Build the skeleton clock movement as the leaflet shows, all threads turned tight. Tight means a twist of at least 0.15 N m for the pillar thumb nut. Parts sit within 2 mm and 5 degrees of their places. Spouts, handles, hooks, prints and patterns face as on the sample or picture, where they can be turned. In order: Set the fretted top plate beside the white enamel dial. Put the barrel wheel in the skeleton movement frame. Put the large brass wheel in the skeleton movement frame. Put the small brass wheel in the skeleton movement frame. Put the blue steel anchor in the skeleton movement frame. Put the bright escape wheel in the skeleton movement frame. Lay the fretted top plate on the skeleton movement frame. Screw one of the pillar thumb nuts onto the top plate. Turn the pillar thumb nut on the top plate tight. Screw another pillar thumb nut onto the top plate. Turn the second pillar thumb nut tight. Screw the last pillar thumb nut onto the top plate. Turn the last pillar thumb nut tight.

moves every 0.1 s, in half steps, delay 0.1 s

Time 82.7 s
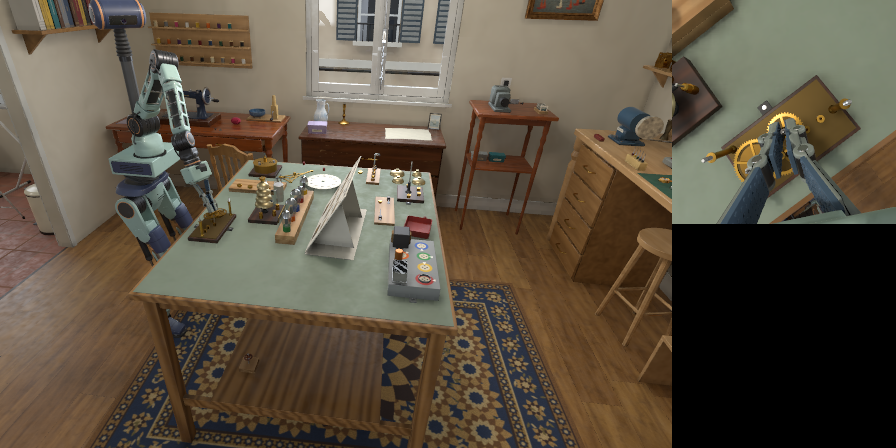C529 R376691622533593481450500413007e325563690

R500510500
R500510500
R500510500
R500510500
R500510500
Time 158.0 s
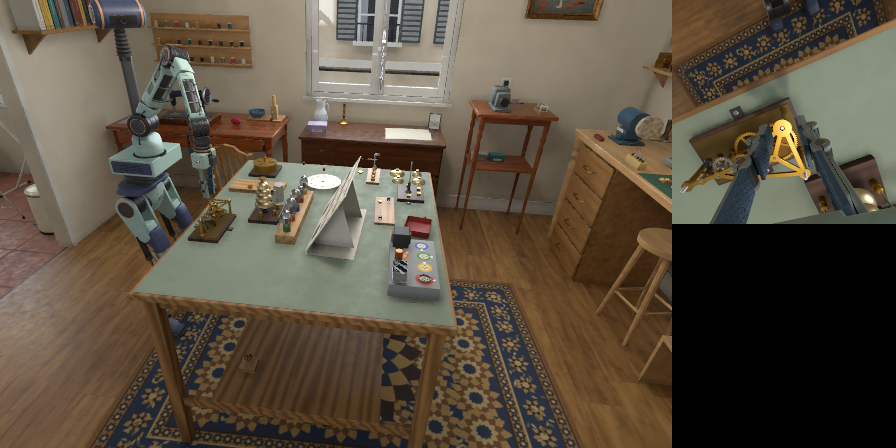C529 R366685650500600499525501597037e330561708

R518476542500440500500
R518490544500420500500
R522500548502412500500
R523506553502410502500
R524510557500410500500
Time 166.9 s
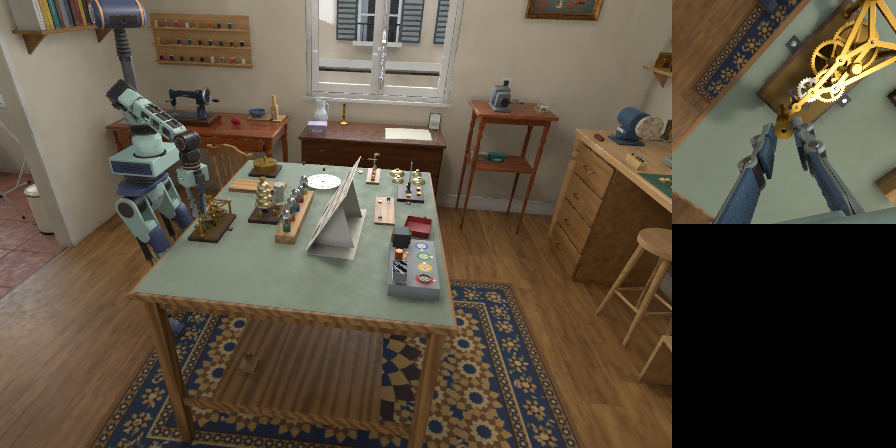C529 R370684601501600500560500580023e299586645

R498508502
R498510500
R500510500
R500510500
R502512500
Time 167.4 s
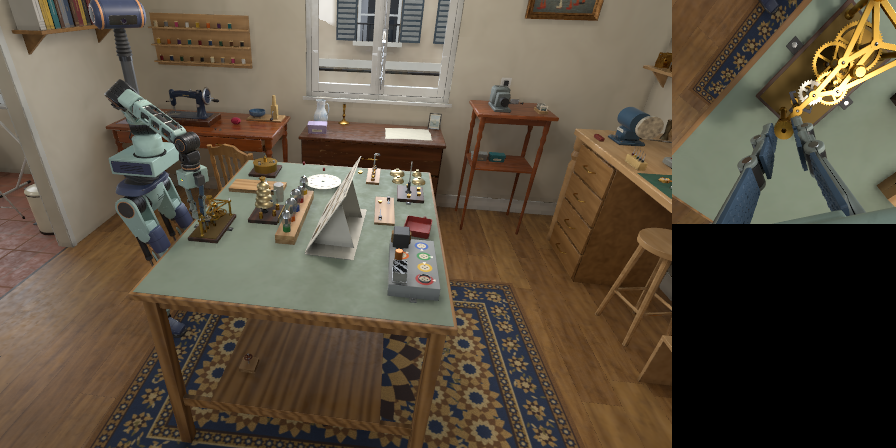C529 R370685601501600500560500580023e299586645

R502498500
hold
R500494502
hold
hold
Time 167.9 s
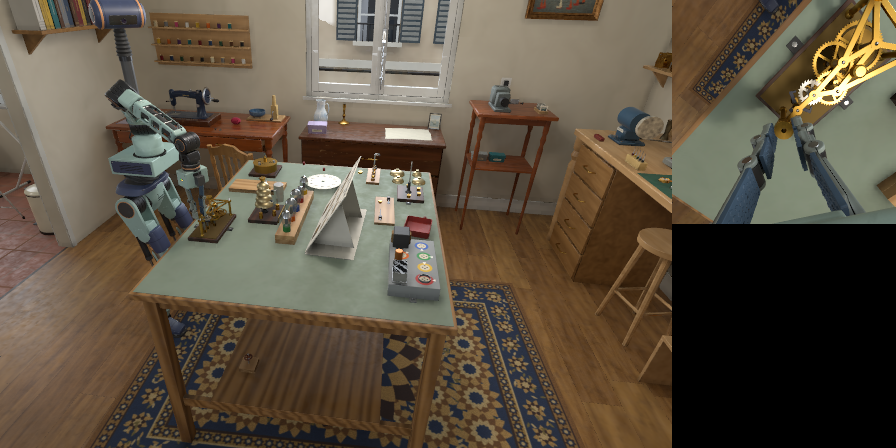C529 R370685601501600500560500580023e299586645

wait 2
R500498502
R500496500
R500496500
hold
R498504500
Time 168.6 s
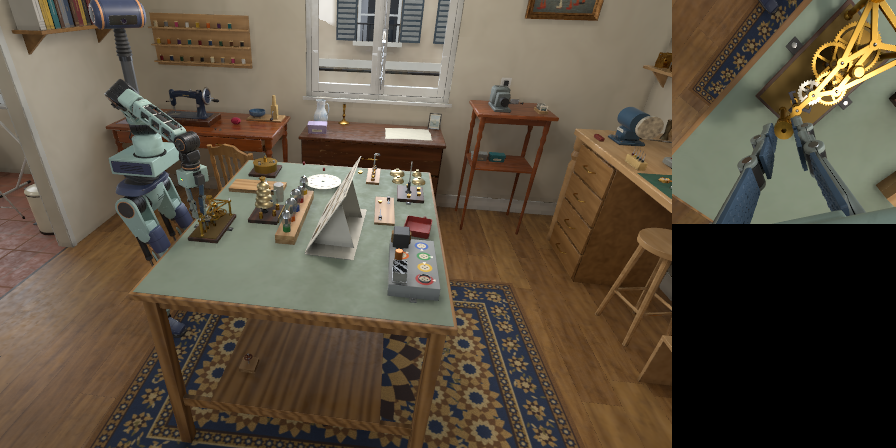C529 R370685601501600500560500580023e299586645

R498506500
R500508500
R500510500
R500500500
hold
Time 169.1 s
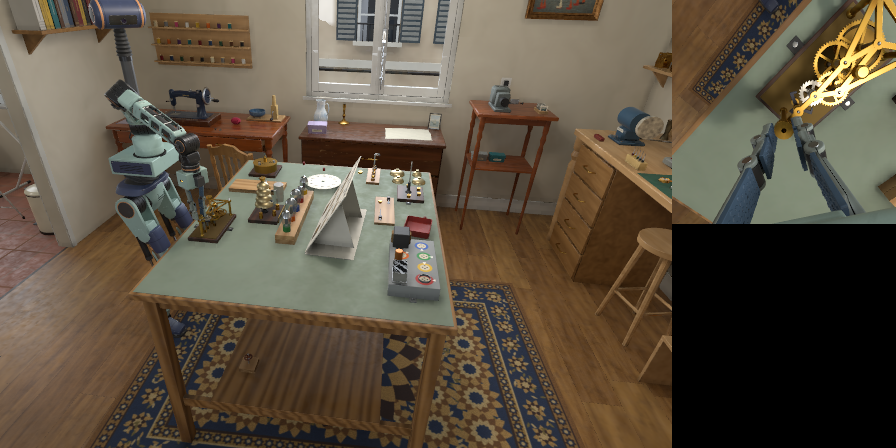C529 R370686601501600500560500580023e299586644

hold
hold
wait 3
R500496502
hold
R500496500
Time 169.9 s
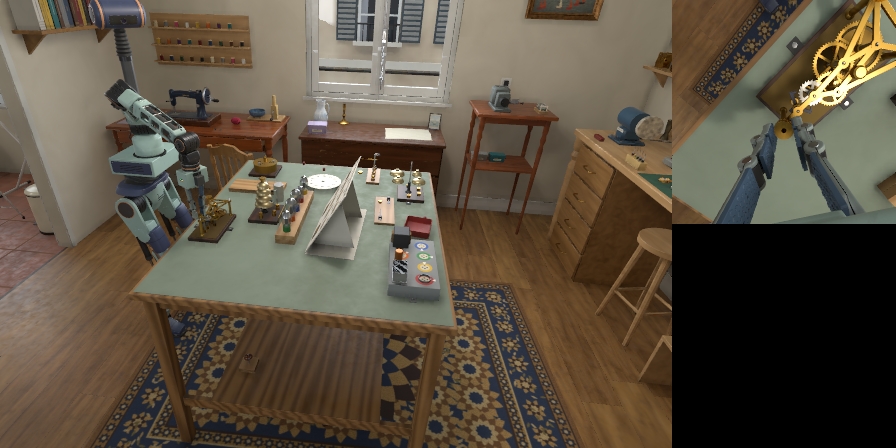C529 R370685601501600500560500580023e299586645

hold
R502502498
R502506498
R500508498
R500510500
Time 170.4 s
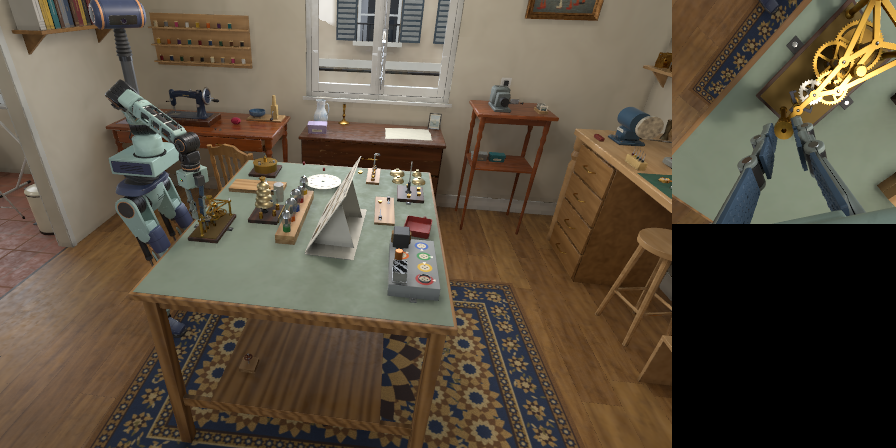C529 R370686601500600500560500580023e299586645

R500512500
R500512500
hold
R500500500
hold
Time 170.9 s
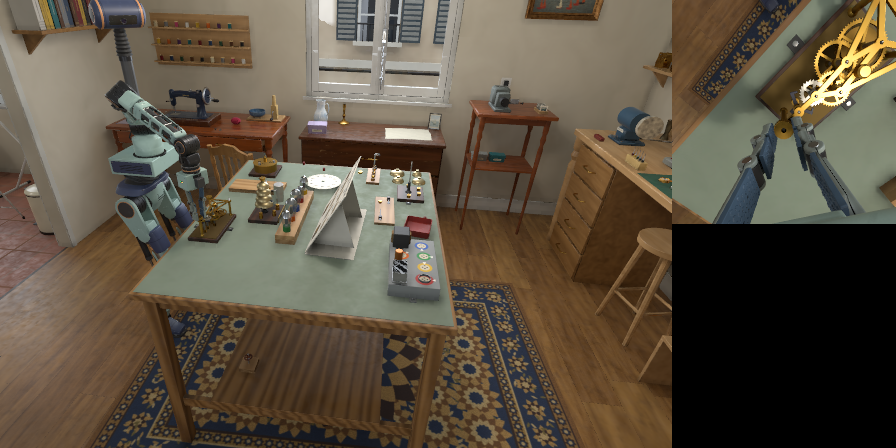C529 R370687601501600500560500580023e299587644

hold
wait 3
R500500500502544500500
R500500500502590500500
R500500502500606500500
R502500502500604502500
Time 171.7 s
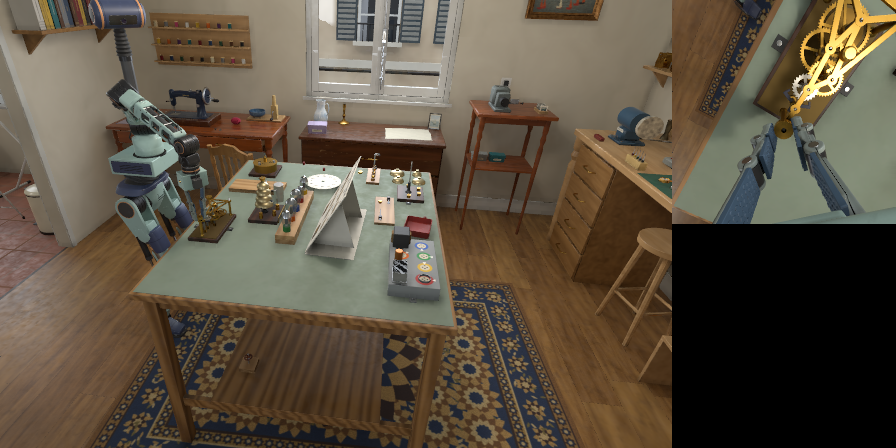C529 R370687601501600501583499556023e301586646

R502500502500606502500
R502500502500606500500
R502500502500604500500
R502500502500604502500
R502500502500606500500
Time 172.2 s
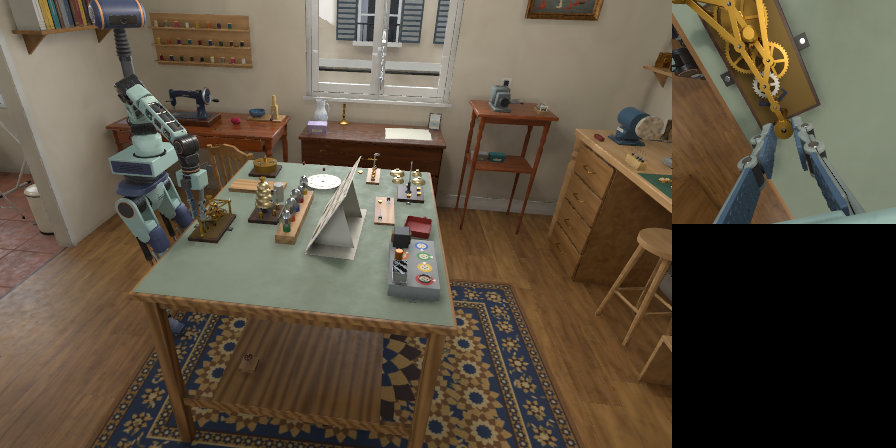C529 R369687601501600500592499461023e307581651

R502500502502608500500e518494514
R504500501502606500500
R504500501500606500500
R504500501500606502500
R504500499502606502500
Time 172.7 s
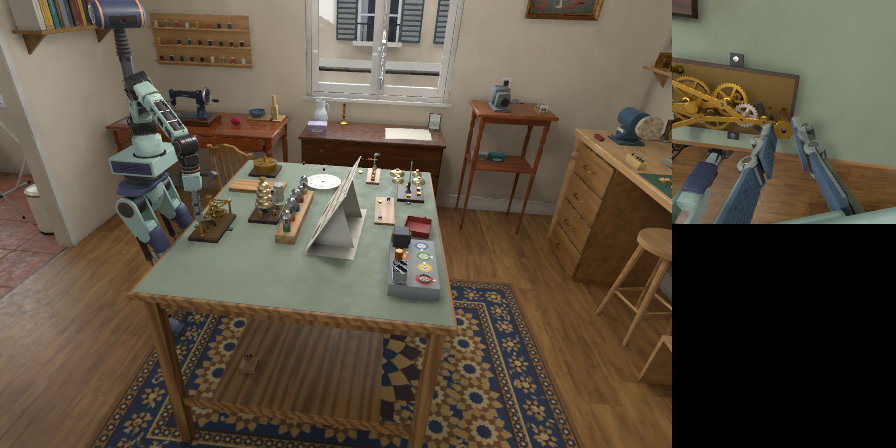C529 R369688601501600500518500402023e312579656

R504500499500606500500
R504500499500606500500
R504500499500606500500
R504500499500608500500
R502500500500606500500e516498514
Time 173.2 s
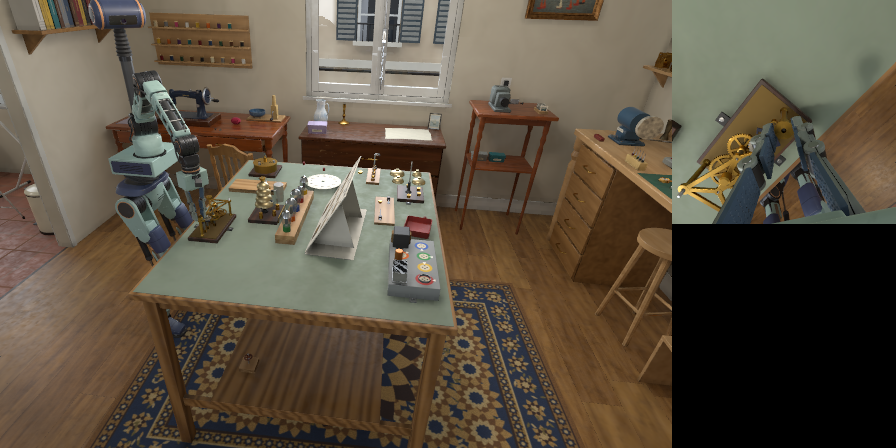C529 R369688601500600501426501432023e319578661

R502500500500606500500
R502500500500604500500
R502500500500606500500
R502500500500606502500
R502500500500606502500
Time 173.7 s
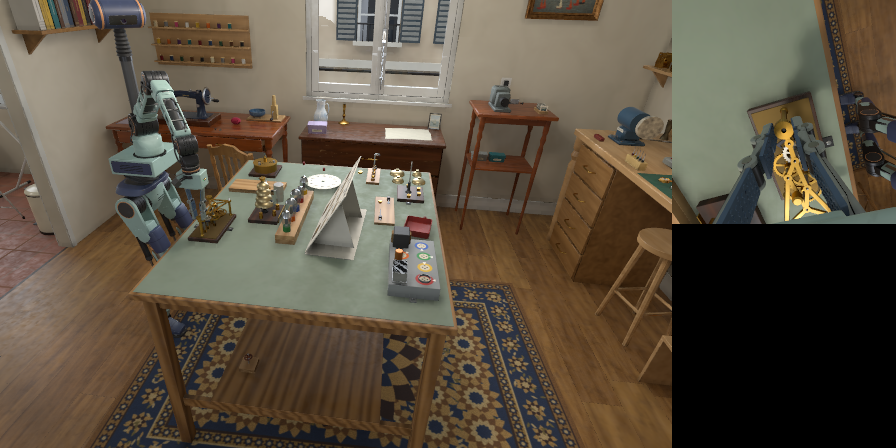C529 R370688601501600501403501525023e324578665

R502500500500606502500
R502500500500606500500
R500500500500606500500
R500500500500606502500
R500500500500604502500
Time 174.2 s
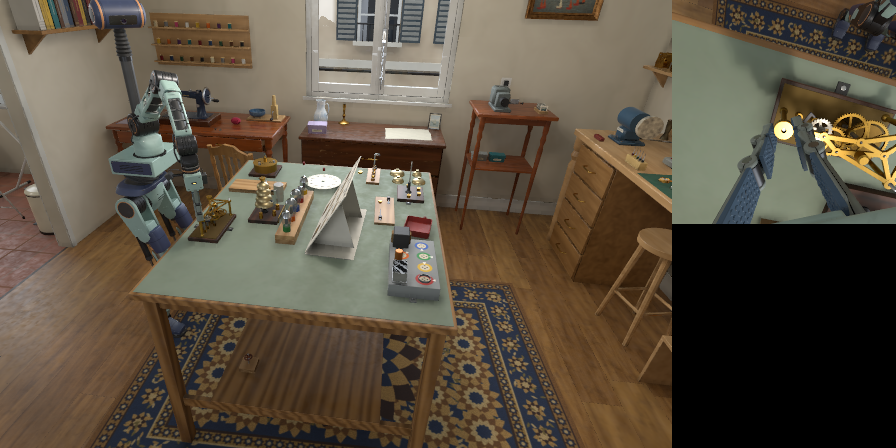C529 R370688601501600501469500595023e331579670

R500500500500606502500
R500500500500604502500
R500500500500604500500e518508512
R500500502500596500500
R500500502500586500500
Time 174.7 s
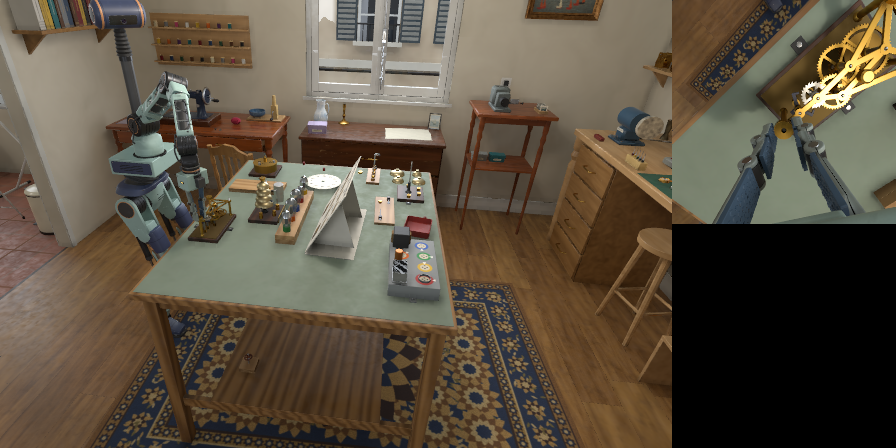C529 R370688601501600500563499578023e337582674

R500500502500566500500e527518519
R502498502500534500500
hold
hold
R502498502500500500510
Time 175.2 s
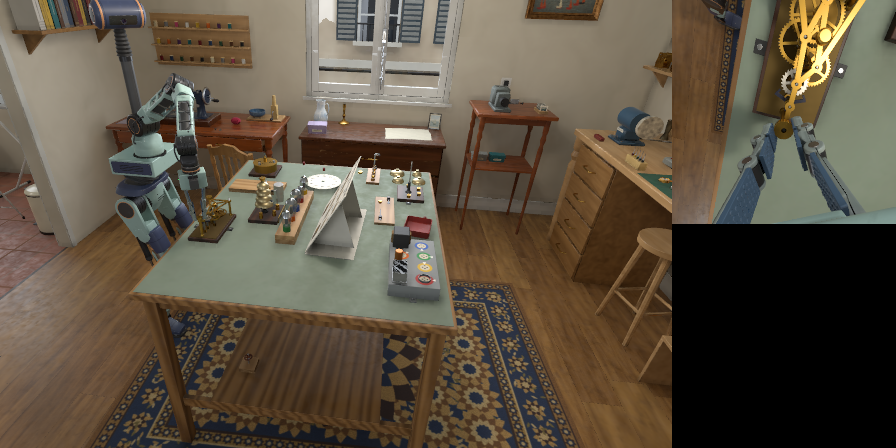C529 R370688601501600500592499540023e342585678

R502498502502500500508
hold
hold
R498502498498494500500
R498502500498458500500
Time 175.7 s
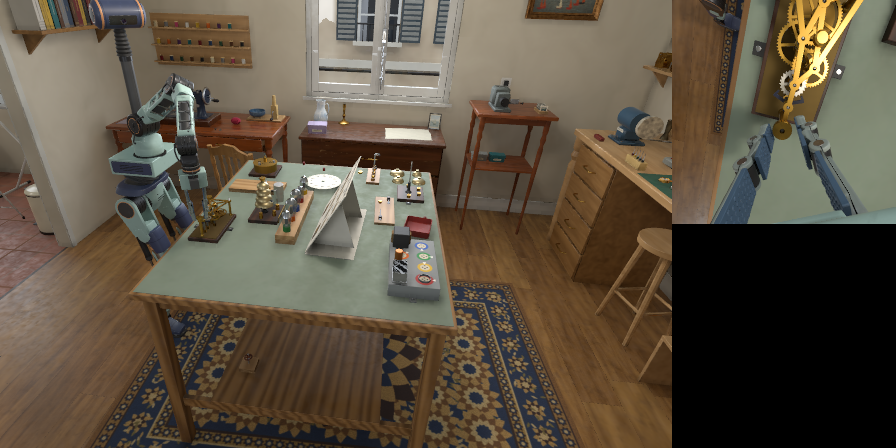C529 R370688601501600501592499540032e341585677

R500500500500418500500
R498498498500398500500
R498500498500394500500
R500500500500394500500
R502500500500394500500
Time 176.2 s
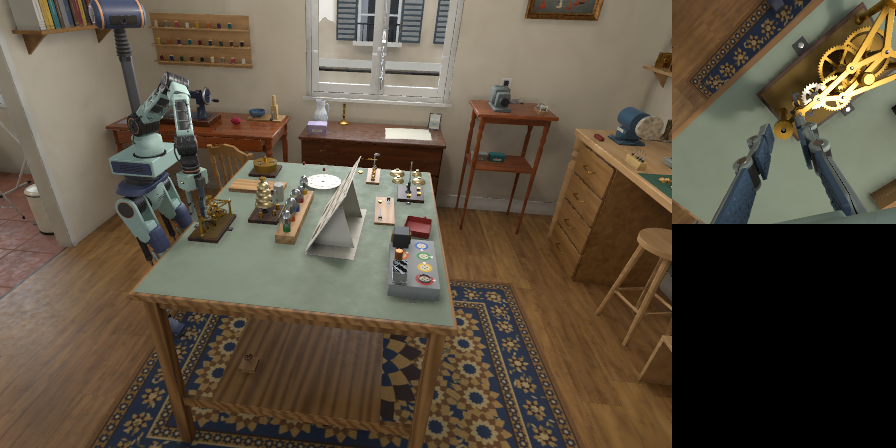C529 R370688601501600500544499590032e337582675

R500500500500394498500
R500500500500394498500
R500500500500394500500
R500500500500396500500
R500500500500394498500
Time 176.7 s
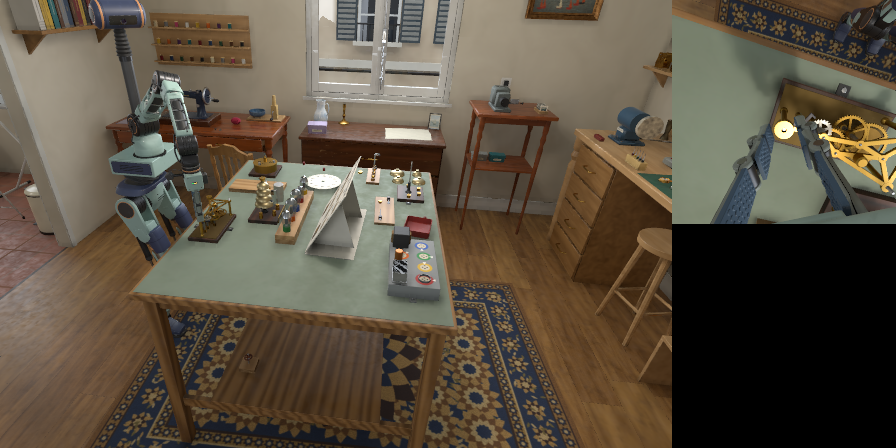C529 R370688601501600500448500586032e331580670

R498500500500394498500
R500500500500392500500
R500500500500394500500
R500500500500394498500
R500500500500396498500
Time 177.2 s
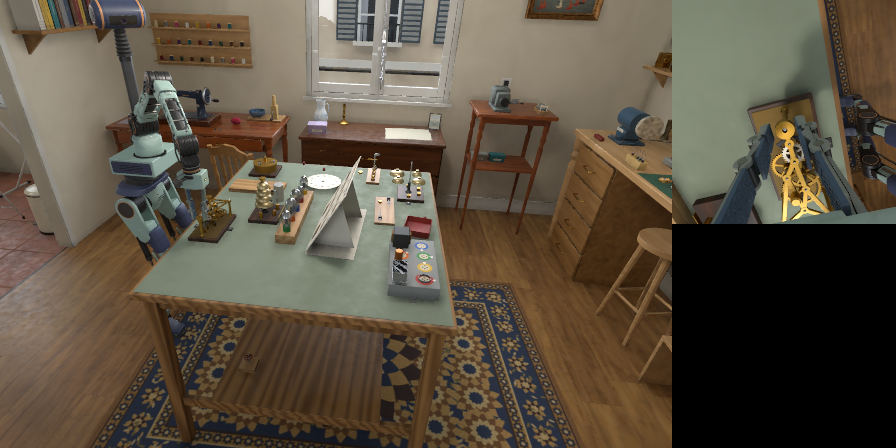C529 R370688601501600501400501502032e325578666

R500500500500396500500
R500500500500394500500
R500502500500394500500
R500500500500394498500
R500500500500396498500
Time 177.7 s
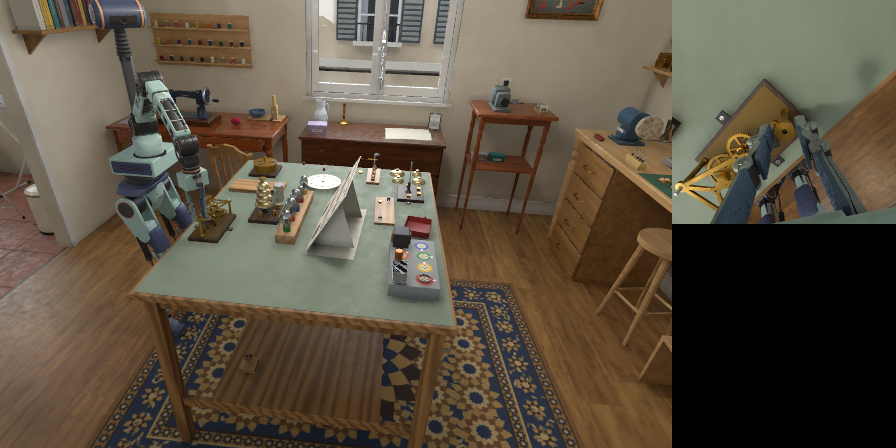C529 R370688601501600501445501417032e319578661

R498500500498394500500
R500500500498394500500
R502500500500394500500
R500500500500396500500
R500500500500396498500e471508476
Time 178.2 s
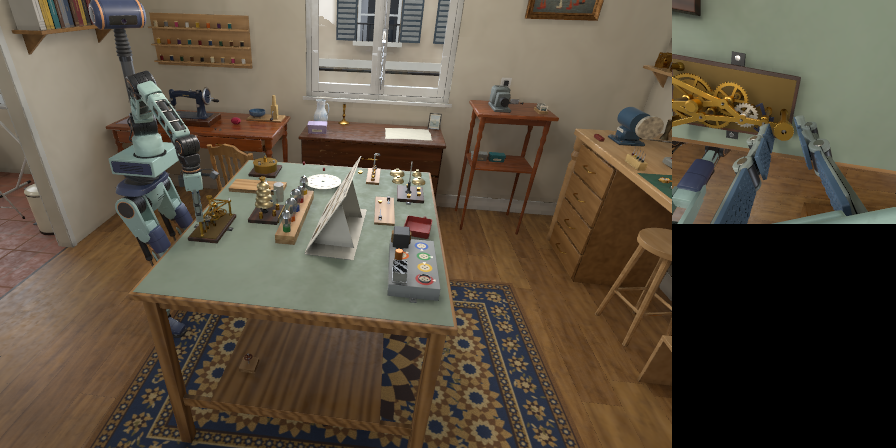C529 R370688601501600500540500408032e313579656

R500500500500394498500
R498502498500394500500
R500502500500394500500
R502500500500394498500
R500500500500396498500
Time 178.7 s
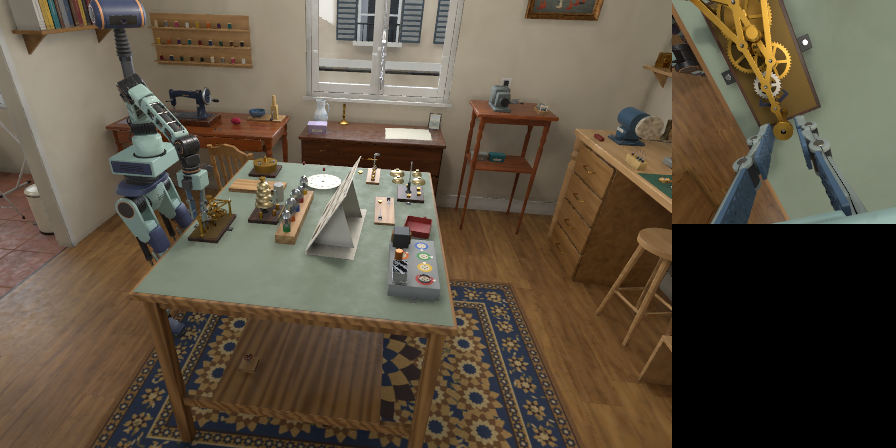C529 R370688601501600500599499484032e307582651

R498500500500394500500
R500500500500396500500
R502500500500400498485e477518481
R500500500500434498500
R498500500500476500500
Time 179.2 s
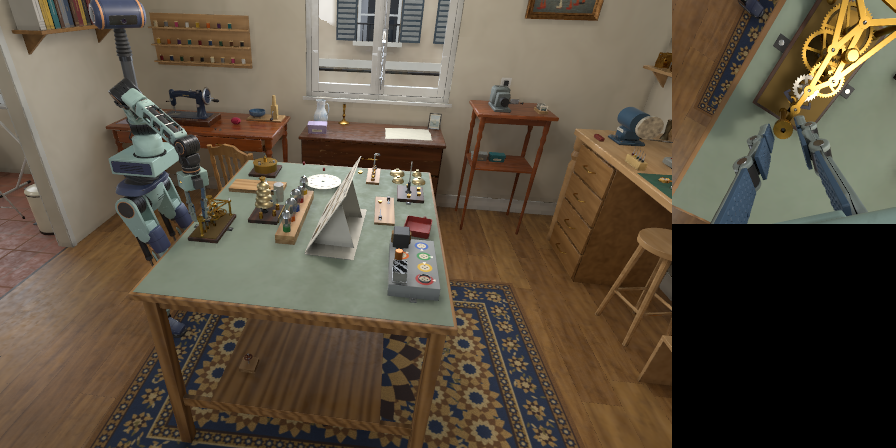C529 R370688601501600501568499574032e301586646

hold
hold
hold
R500500502500544500492
R500500502500590500500
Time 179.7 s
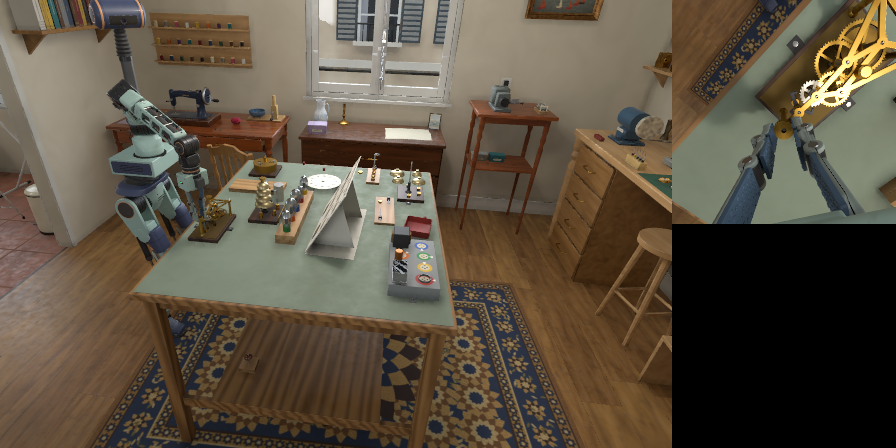C529 R370688601501600501563499578023e300586645

R502500500500604500500
R502500500500606502500e518488514
R502500502500606502504
R502500502500606500500
R502500502500606500500
